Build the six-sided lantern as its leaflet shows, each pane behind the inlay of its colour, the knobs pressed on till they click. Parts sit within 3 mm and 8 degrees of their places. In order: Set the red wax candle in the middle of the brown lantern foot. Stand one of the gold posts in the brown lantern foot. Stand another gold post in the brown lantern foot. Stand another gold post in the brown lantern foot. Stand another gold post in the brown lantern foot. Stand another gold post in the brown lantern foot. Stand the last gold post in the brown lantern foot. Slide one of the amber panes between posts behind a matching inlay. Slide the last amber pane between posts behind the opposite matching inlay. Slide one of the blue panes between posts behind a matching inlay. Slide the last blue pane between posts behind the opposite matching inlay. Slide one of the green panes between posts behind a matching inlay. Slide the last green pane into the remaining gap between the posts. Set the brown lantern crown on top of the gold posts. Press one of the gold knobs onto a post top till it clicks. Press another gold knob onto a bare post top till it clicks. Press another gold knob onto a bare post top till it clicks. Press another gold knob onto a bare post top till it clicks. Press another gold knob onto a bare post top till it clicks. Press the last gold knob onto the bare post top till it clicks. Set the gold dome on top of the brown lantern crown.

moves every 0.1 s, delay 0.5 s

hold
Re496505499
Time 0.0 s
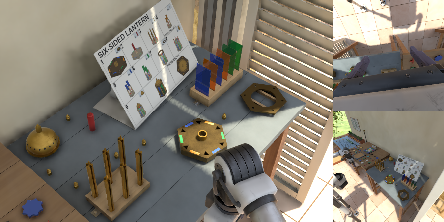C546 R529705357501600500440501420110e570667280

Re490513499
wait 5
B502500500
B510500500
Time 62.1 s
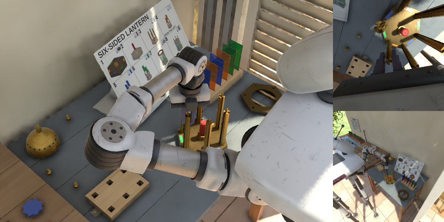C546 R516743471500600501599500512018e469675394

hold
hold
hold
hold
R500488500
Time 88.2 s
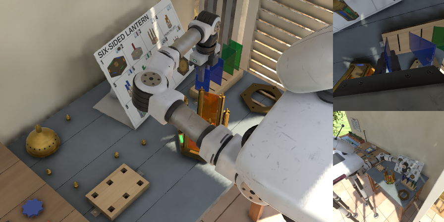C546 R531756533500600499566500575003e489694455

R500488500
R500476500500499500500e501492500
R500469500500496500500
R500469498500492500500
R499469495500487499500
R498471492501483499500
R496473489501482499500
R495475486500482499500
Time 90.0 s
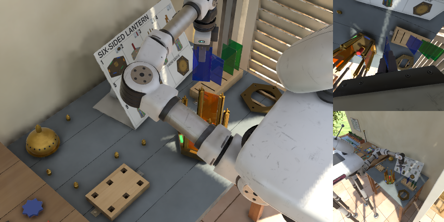C546 R527722520504600502509497600002e482676439

R492485476499482498500
R492486475499482498500
R492487475499482498500
R493490475499483498500
R494496481499486499500
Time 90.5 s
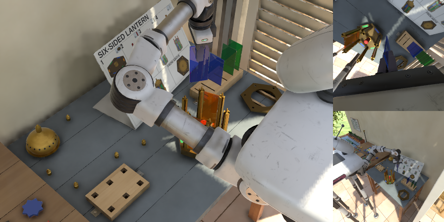C546 R524713507505600504475498597002e478669427

R496501488500490499500
R498502494
hold
R500500500499500500500
hold
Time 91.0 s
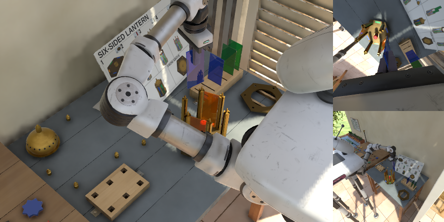C546 R520706494507600505445500584002e475665412

R500501500
R500504500
R500508500
R501510501
R501510501
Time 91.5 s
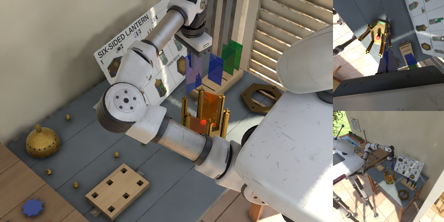C546 R519707492508600504440501580002e475665411

R501508501e497507502
R500506500
R499504499
R497502498
R498503499
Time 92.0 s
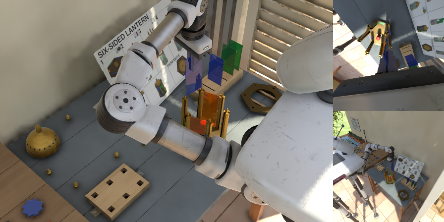C546 R519710492508600504440501580002e474666411

R500505500499500501500
R502505501499500502500
R503503502499500503500
R502502501
hold
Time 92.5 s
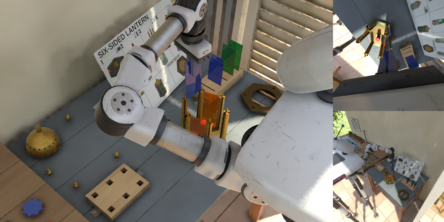C546 R518713492508600504440501580002e473668411

hold
hold
R502511502498500502500
R504524503496500504500
R504537503
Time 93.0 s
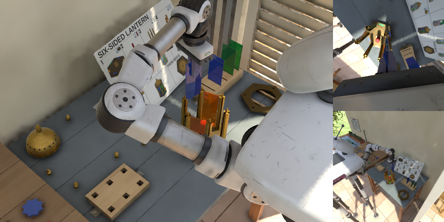C546 R519715492504600503440500580002e474667412

R502545501
R500549500e493523505
R500548500e493524505
R501539500
R501528499
